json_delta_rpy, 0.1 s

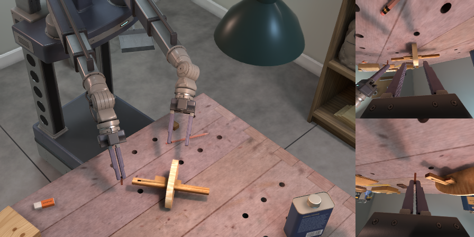R 738 -520 71, 65 -35 -67, 47 88 0, 5. L 789 -308 99, 45 -70 -56, 84 54 0, 46. Camera 1488 -1166 1268, -46 56 -69, 75 66 3

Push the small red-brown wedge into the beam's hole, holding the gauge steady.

{"right": {"position": {"x": 0.6, "y": 1.0, "z": 4.2}, "rotation": {"roll": -0.8, "pitch": -1.3, "yaw": 2.0}, "grip": 0.00}, "left": {"position": {"x": 2.0, "y": -4.2, "z": -0.7}}}
